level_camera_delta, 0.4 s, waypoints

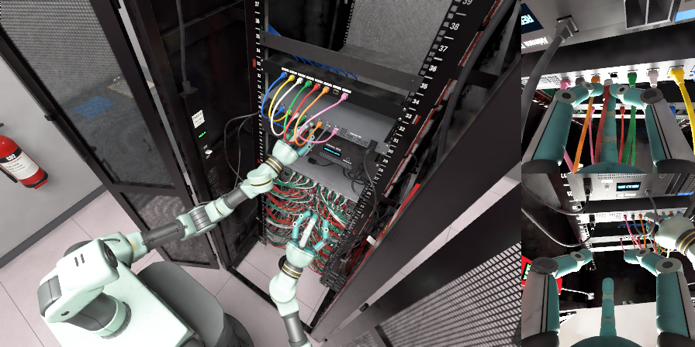R 153 712 403, 44 -53 72, -88 -42 23, 50, tips 0 -33 146, 28 17 146, -28 16 147. L 144 590 682, 68 -38 63, -58 24 78, 8, tips 0 11 145, 11 -9 147, -11 -3 146. Base. Camera 1965, -2 77 64, 100 2 0

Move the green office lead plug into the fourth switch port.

R499500501500500500501t500500500i500500500m500500500 L496496506500520500492t500486492i478516485m522510485 B500500500
